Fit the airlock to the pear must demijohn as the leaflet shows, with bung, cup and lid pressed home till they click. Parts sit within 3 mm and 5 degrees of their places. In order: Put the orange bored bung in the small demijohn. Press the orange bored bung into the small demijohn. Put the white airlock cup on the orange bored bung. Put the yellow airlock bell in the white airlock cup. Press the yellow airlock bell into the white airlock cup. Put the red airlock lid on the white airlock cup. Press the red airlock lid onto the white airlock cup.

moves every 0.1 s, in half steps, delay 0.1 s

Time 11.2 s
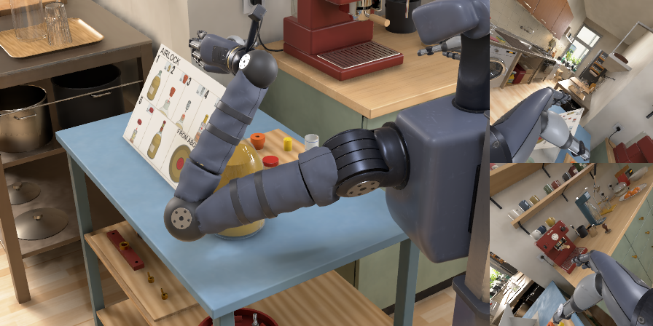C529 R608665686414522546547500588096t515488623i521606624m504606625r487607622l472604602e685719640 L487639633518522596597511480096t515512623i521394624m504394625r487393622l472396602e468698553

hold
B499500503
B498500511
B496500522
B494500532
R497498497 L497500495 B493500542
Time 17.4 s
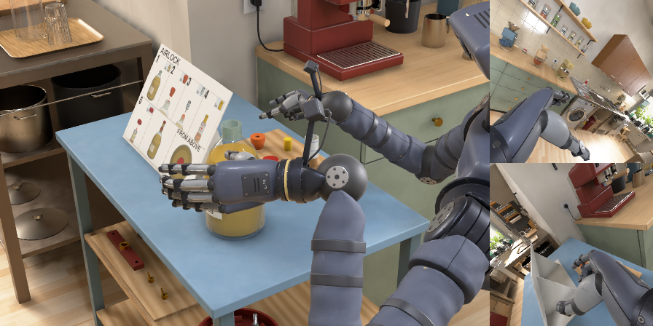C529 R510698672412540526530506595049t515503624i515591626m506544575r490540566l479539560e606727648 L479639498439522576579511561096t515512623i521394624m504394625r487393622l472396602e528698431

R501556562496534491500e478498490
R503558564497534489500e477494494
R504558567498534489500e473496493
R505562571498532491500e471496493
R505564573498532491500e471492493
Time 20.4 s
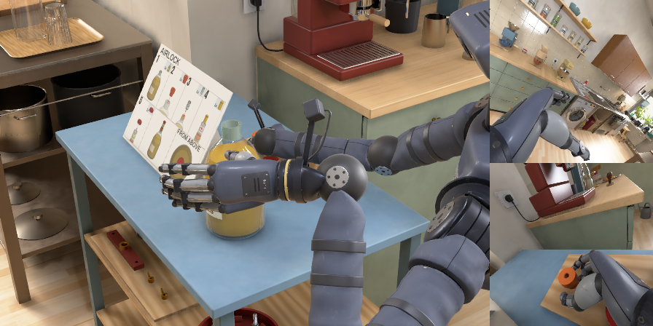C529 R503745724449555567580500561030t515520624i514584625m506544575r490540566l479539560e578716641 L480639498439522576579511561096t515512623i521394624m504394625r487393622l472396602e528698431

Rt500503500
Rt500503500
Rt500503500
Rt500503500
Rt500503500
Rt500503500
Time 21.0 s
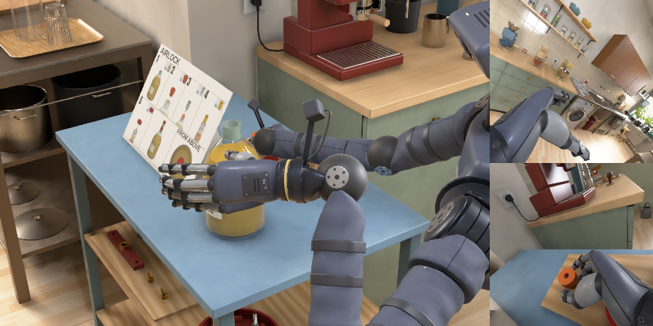C529 R503745724449555567580500561025t516525624i515585625m506544575r490540566l479539560e578716641 L479639498439522576579511561096t515512623i521394624m504394625r487393622l472396602e528698431

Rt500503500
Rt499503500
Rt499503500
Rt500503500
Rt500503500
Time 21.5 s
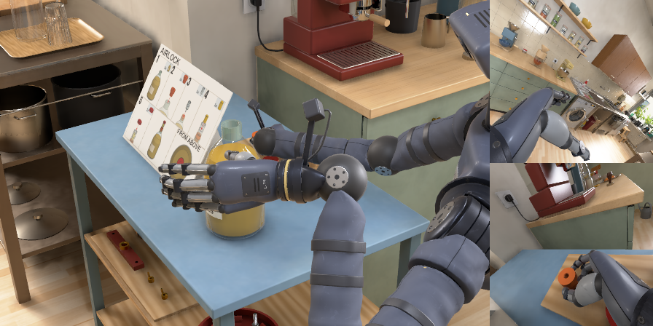C529 R503745724449555567580500561020t515529624i515585625m506544575r490540566l479539560e578716641 L479639498439522576579511561096t515512623i521394624m504394625r487393622l472396602e528698431

Rt500503500
R500498500t500501500
R500492500t500502499i500495500m500500499r500500499l500500499
R500476498t500506498i500491500m500500497r500500497l500500497
R502456492500498500500t501510496i501488499l501500497
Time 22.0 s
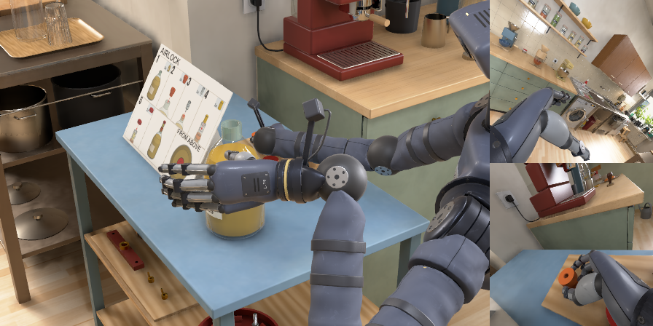C529 R503744724449555567579500561018t515531624i515584626m506544574r490540566l478539560e578716641 L479639498439522576579511561096t515512623i521394624m504394625r487393622l472396602e528698431

R502438476500492500500t501510497m500500497r500500497e531510518
R502424457500486500500t501510497i501489499m500500497r500500497l501501497
R503418445500480500500m500500497
R501416438500478500500m500500497r500500497
R500418434500476500500m500500497r500500497l500500498
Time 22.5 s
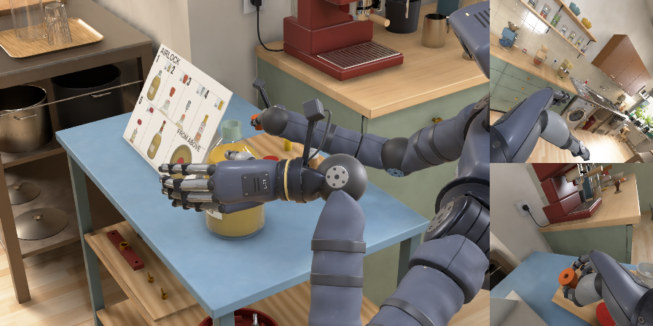C529 R503725713442555560572500570016t515532624i515582625m506544569r490540561l479540555e587720645 L480639498439522576579511561096t515512623i521394624m504394625r487393622l472396602e528698431

R498420432500472500500
R499422428500470500500m500500497r500501497l500500498e521498515
R498422425500470500500e515492516
R496426425500468500500m500500497l500501498
R492428422500466500500r499501498
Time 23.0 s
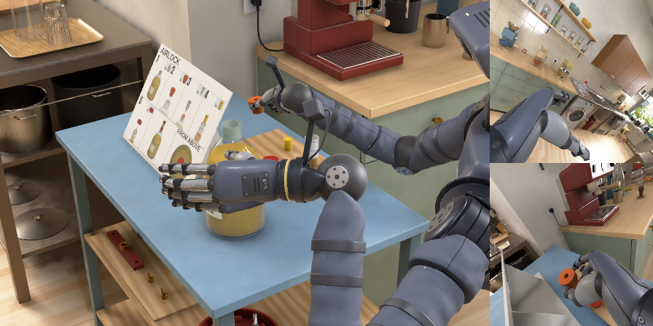C529 R503703693428555542550500586016t515532624i515582625m506544565r491541558l479540553e593720648 L480639498439522576579511561096t515512623i521394624m504394625r487393622l472396602e528698431

R491430420500466500500
R491434418500468500500m500501499r499501499l500501499
R490440415500468500500e481482504
R486444412500468500500
R485450410500468500500
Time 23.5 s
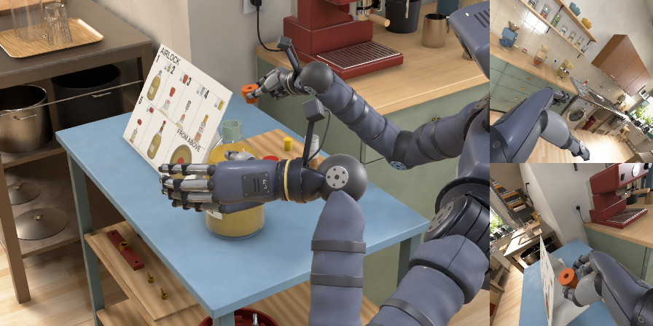C529 R500686671419555521524500597016t515532624i515582625m506545563r490542556l478542551e589717649 L479639498439522576579511561096t515512623i521394624m504394625r487393622l472396602e528698431

R481456407498470500500
R478466404498474500500e459484482
R474476403500476500500
R475486409500478500500
R475496416500482500500
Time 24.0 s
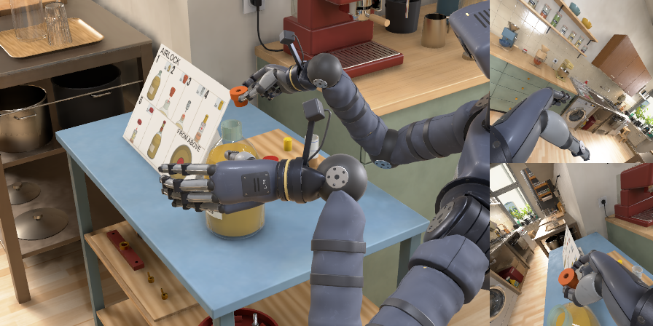C529 R494675642417555497496500600016t515532624i515582625m506545563r490542556l478542551e579713644 L479639498438522576579511561096t515512623i521394624m504394625r487393622l472396602e528698431

R479504433500488500500
R484506455500492500500e487502485
R491504477e495500495
R498502493
hold
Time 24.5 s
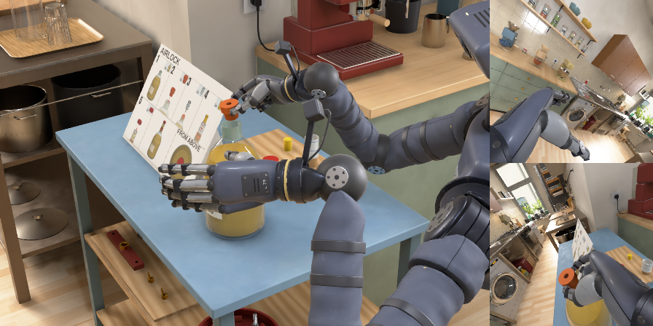C529 R490676628417555490488500599016t515532624i515582625m506545563r490542556l478542551e573713638 L479639498439522576579511561096t515512623i521394624m504394625r487393622l472396602e528698431

hold
R502506500496498507500
R504514501491500512500
R505518503491500512500
R504516501493500511500
R502514500496500507500
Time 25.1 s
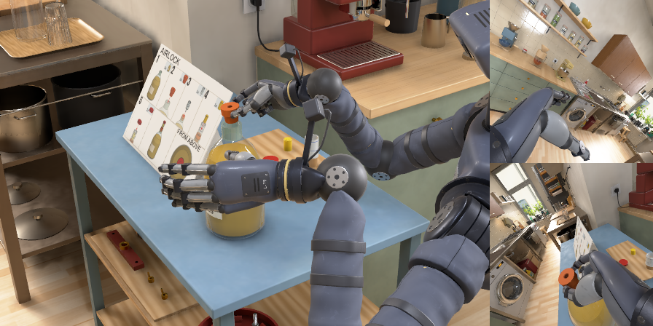C529 R490679628414549487487504599017t515532624i515582625m506545563r490542556l478542551e576718637 L479639498439522576579511561096t515512623i521394624m504394625r487393622l472396602e528698431

R500514500
R500514500
R500514500
R500514500
R500514500
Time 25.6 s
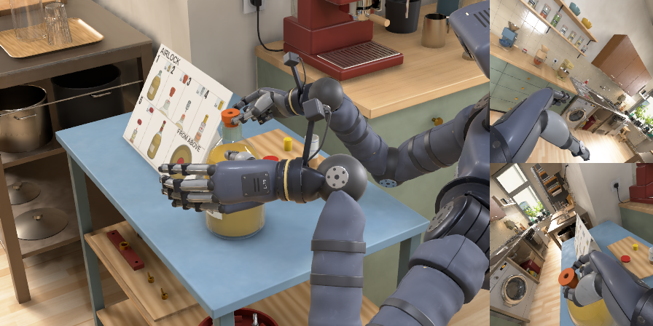C529 R490683628412546486487505599017t515532624i515582625m506545563r490542556l478542551e580722636 L479639498439522576579511561096t515512623i521394624m504394625r487393622l472396602e528698431

R502508500
hold
R500500500
hold
Rt501507498i500492499r500501500
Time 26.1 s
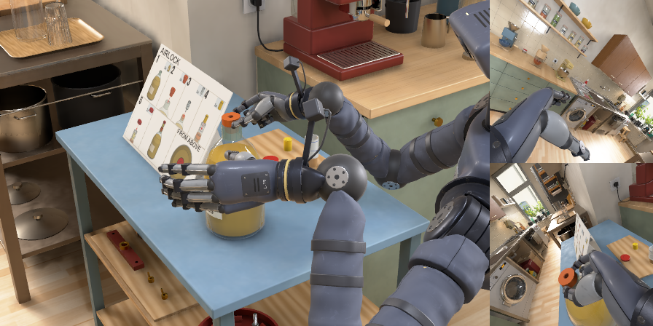C529 R490685628412546486487505599017t515531624i515582625m506545563r490542556l478542551e581723636 L479639498439522576579511561096t515512623i521394624m504394625r487393622l472396602e528698431

Rt500502500i500497500
R500502500t500499500i500501500r500499500
Rt500498500i500502500r500499500
R500502500t500497500i500503500
R500500500t500496500i500504500
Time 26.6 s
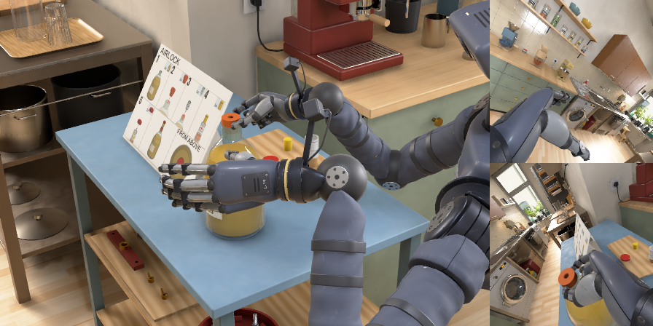C529 R490685628412546486487505599020t515529624i515584625m506545563r490542556l478542551e581723636 L480639498439522576579511561096t515512623i521394624m504394625r487393622l472396602e528698431

R500492500t500481500i500511500m500499505r500500503l500499504
R500474498t500481500m500498507r500499503l500499503e482480506
R499458494499500498500i500504500m500498508r500499507l501498506e468468505
R499466479501500486500t500493500i500496500m500500506l500500503
R498482465504500474500i500493500m500501504l500500503
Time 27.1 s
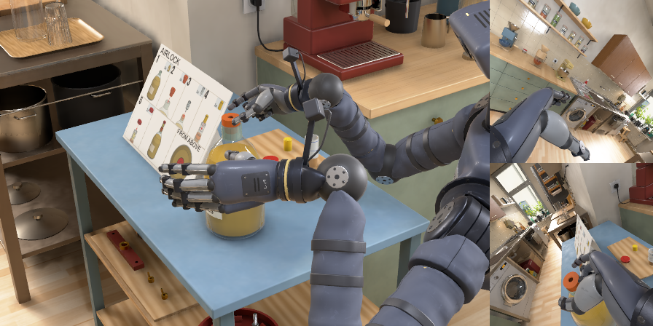C529 R490680627413546486487506599043t515511624i515594625m506543570r490541560l478540554e578720637 L480639498439522576579511561096t515512623i521394624m504394625r487393622l472396602e528698431

R498496467503500480500i500493500r500500502l500500502
R499504477r500500502
R500512490m500500501r500500502
R500520498r500500502l501500501
R498528500
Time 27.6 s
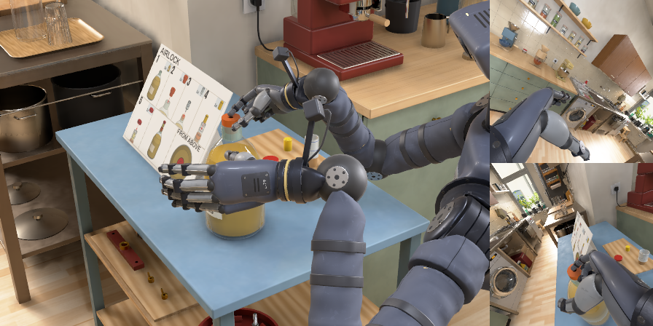C529 R490679621419557487488505599042t515508624i515586625m506544574r490540565l478540558e570715633 L479639498439522576579511561096t515512623i521394624m504394625r487393622l472396602e528698431

R494534501
R492544500l500499501
R487550501e520520503
R485548503i494499500
hold
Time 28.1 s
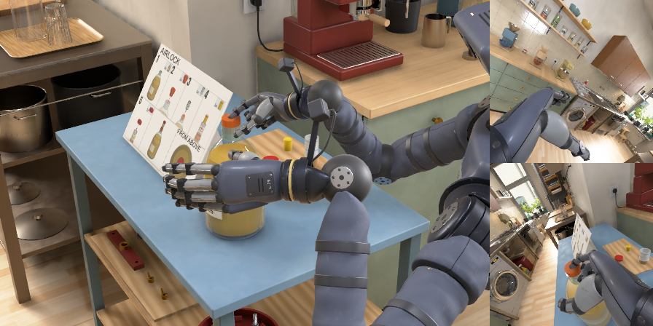C529 R491683620417554490489501599042t515508624i522587626m506544574r490540566l478539560e574718634 L481639497438521576579511561096t515512623i521394624m504394625r487393622l472396602e528699431

R480542505492498490500i490498500
Ri490497500
R482538506i489497500
R485520504i488496499
R487502503i488496499
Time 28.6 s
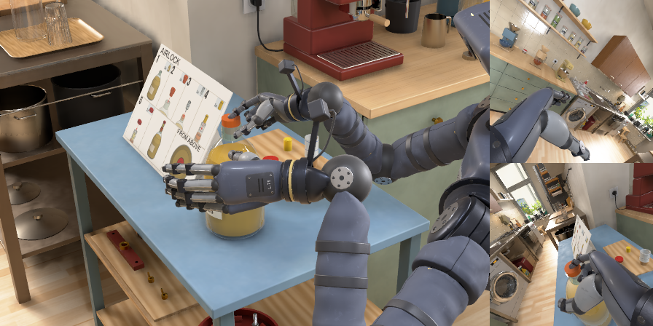C529 R491683620416554491489500599042t515508624i521587626m506544574r490540566l478539560e574718634 L481639497438521576579511561096t515512623i521394624m504394625r487393622l472396602e528699431

R491488504
R501476502i492497499
R517462506i496498499
R533458516496502499500i499500500
R550484541498504500500i502502500e523496532
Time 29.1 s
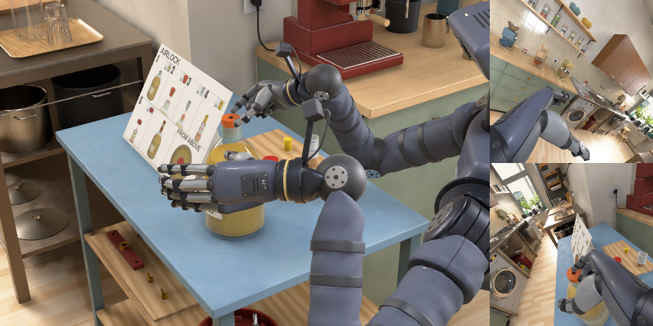C529 R491677621419557488488504599040t515508624i512584625m506544574r490540566l478539560e569713634 L479639498439522576579510561096t515512623i521394624m504394625r487393622l472396602e528698431

R559512564500506500500e553516544
R563532573500508498500e570532542
R563542573500508498500e580538536
R559550570502508499500i501500500e589540532
R555552569502510499500e592538526
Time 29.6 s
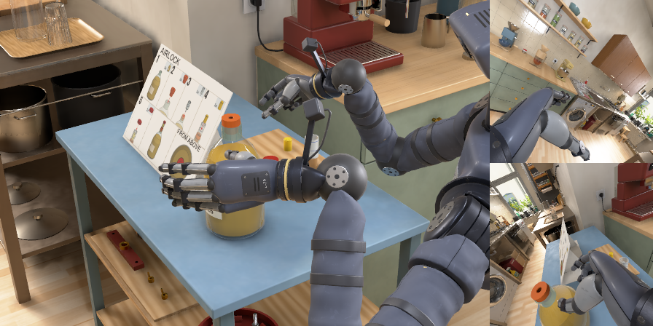C529 R509682640419558493495504600041t515508624i514586625m506544574r490540566l478539560e584718644 L480639498439522576579511561096t515512623i521394624m504394625r487393622l472396602e528698431

R555554569502512499500e596532519
R555554571502512499500e600528514
R553556570502512499500e601526508
R551558568500512498500e600522504
R552558566500512498500e597518497
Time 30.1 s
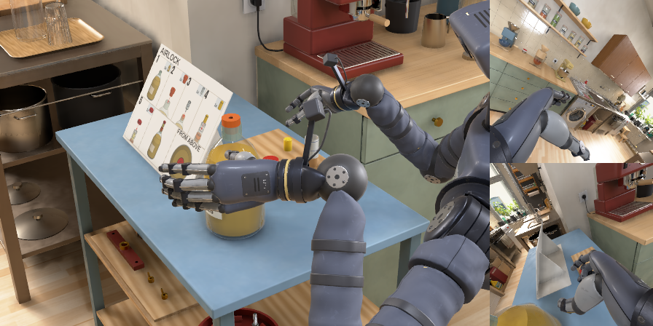C529 R524697659419559503505502600041t515508624i515585625m506544574r490540566l478539560e611727649 L480639498439522576579511561096t515512623i521394624m504394625r487393622l472396602e528698431

R551560568502512499500e595514490
R551560568502512499500e592510485
R551560568502512500500e585508479
R549562568502512500500e576506475
R548562565502510499500
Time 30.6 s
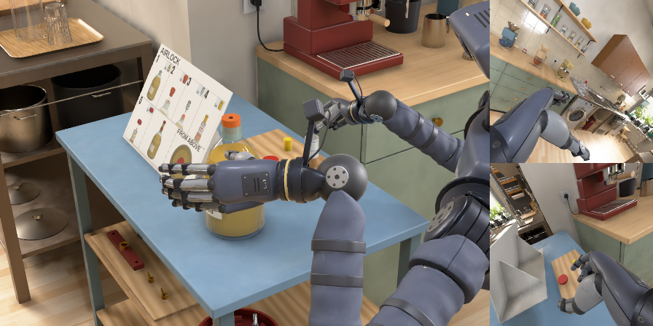C529 R538714679421560512516501599041t515508624i515585625m506544574r490540566l478539560e637731646 L480639498439522576579511561096t515512623i521394624m504394625r487393622l472396602e528698431

R545556560500508498500
R541550553500506498500
R531540542
R522528530500504500500e523498491
R513514515
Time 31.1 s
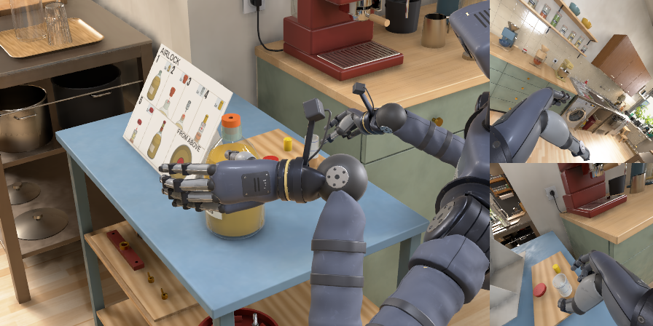C529 R548728694422560516521500598041t515508624i515585625m506544574r490540566l478539560e651731640 L480639498439522576579511561096t515512623i521394624m504394625r487393622l472396602e528698431

hold
hold
hold
hold
R483518502t500503500i500496500
R469536507t500504500i500495500
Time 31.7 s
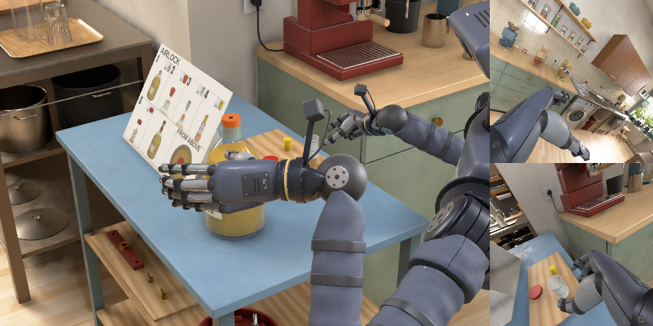C529 R549729695422560517522500598041t515508624i515585625m506544574r490540566l478539560e653731639 L479639498439522576579511561096t515512623i521394624m504394625r487393622l472396602e528698431

R465538510i500495500
R467536508t500504500i500495500
R474528506t500503500i500495500
R483520502t500503500i499495500
R489512502t501504500i500495500e494502501
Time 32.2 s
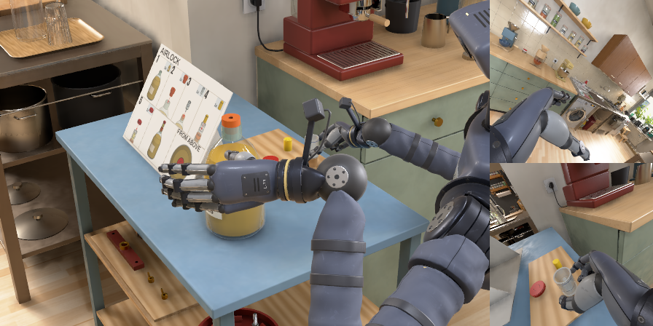C529 R540739697422560517522500598032t515514624i515577625m506544574r490540566l478539560e645735638 L479639498439522576579511561096t515512623i521394624m504394625r487393622l472396602e528698431

R495506503t500504500i500495500e499498504
Rt500504500i500495500
Rt500504500i500495500
Rt500504500i500495500
Rt500504500i500495500
